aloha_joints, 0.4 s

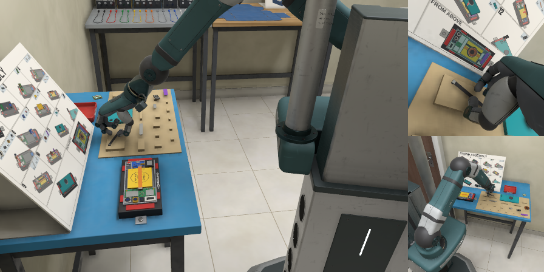R joints -88 46 95 0 0, 70 644 16, 0 3 -100, 4 100 3, 5, tips 18 33 106, 18 61 108, 6 44 74. Torso joints 600. Base. Camera -730 292 542, 84 10 -53, 14 -99 3
[-1.532, 0.805, 1.652, 0.006, 0.000, 0.05, 0.018, 0.033, 0.106, 0.018, 0.061, 0.108, 0.006, 0.044, 0.074, 0.600, 0.000, 0.000, 0.000]

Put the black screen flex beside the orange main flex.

[-1.532, 0.822, 1.647, -0.010, 0.000, 0.05, 0.018, 0.033, 0.106, 0.018, 0.061, 0.108, 0.006, 0.044, 0.074, 0.600, 0.000, 0.000, -0.001]
